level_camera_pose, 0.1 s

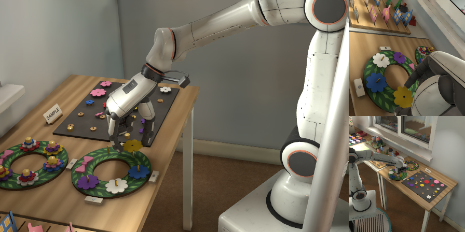R -128 626 897, 0 100 1, -91 1 -42, 32, tips 21 28 177, 21 101 178, 9 62 99, -14 58 88, -31 56 79. Base. Camera 683, -1 52 86, 100 2 0
R468656474500600501409501458032t500500500i500500500m500500500r500500500l500500500 B500500500

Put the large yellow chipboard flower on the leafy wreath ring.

R468659474500600501409500458017t500505499i500496499
